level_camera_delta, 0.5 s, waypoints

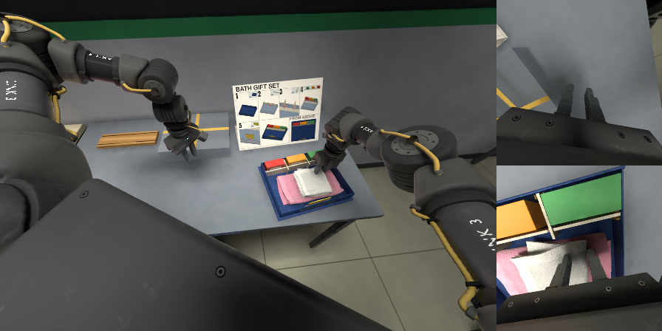R 319 637 433, 0 100 0, 96 0 27, 31. L -215 511 413, 0 100 0, -56 0 -83, 22. Base. Head 25 54. Camera 682, 0 81 58, 100 0 0

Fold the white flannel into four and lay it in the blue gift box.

R512501504500501500503 L501500501499499500500 B500500500
